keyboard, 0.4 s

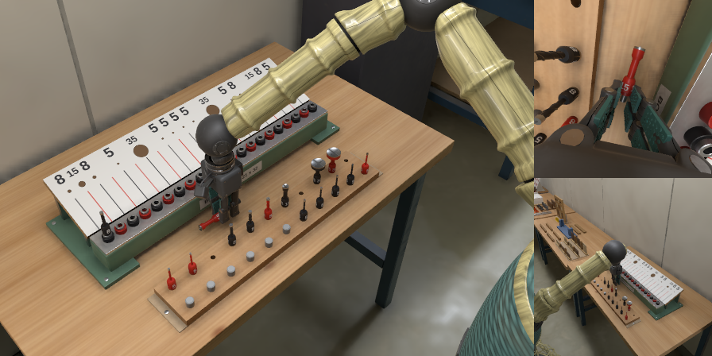R -94 1006 912, 3 100 2, -65 0 76, 16. Base. Camera 1043, 0 70 71, 100 0 0

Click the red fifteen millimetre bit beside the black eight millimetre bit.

> f8 w1 q3 x16
